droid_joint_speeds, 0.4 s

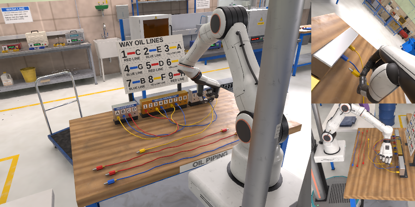R joints 12 29 99 -67 72 90, 593 -259 57, -7 -5 -100, -10 -99 5, 0, tips 24 56 155, 27 74 157, 10 64 89, -14 61 80, -31 60 72. Torso joints 530. Base. Camera -306 532 590, 82 -41 -41, -47 -88 -6

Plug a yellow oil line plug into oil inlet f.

[-0.01, 0.17, -0.20, 0.00, 0.03, -0.05, 1.00, 0.000, 0.000, 0.000, 0.000, 0.000, 0.000, 0.000, 0.000, 0.000, 0.000, 0.000, 0.000, 0.000, 0.000, 0.000, 0.000, 0.000, 0.000, 0.000]
